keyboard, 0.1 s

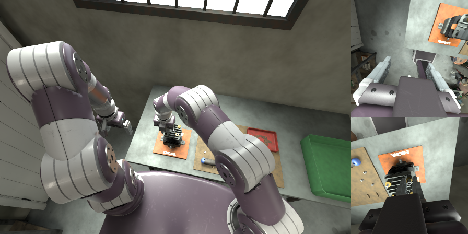R -50 748 405, 0 100 0, -98 0 22, 17. L -250 638 348, 0 100 -1, 98 0 -20, 94. Base. Camera 1722, 0 84 55, 100 0 0

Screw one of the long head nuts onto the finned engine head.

R> e12 x17
